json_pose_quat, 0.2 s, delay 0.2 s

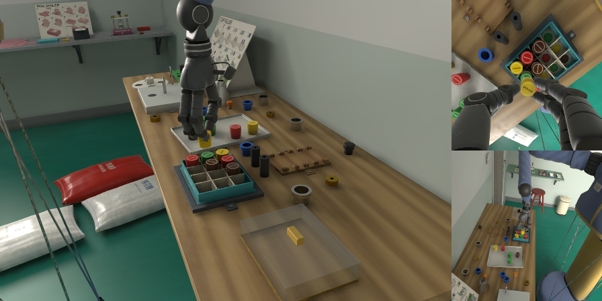R 516 -247 118, 1 0 -100, -90 -44 -1, 25, tips 0 -24 176, 15 23 178, -15 24 178. Camera 92 -931 460, 52 73 -45, 80 -59 -4
{"arm": {"position": [0.516, -0.247, 0.118], "rotation": [0.003, -0.850, 0.527, -0.002], "gripper": 0.025, "thumb": [0.000, -0.024, 0.176], "index": [0.015, 0.023, 0.178], "middle": [-0.015, 0.024, 0.178]}}

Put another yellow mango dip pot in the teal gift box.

{"arm": {"position": [0.470, -0.273, 0.088], "rotation": [0.003, -0.857, 0.516, 0.001], "gripper": 0.010, "thumb": [0.000, -0.019, 0.175], "index": [0.015, 0.018, 0.177], "middle": [-0.015, 0.020, 0.177]}}
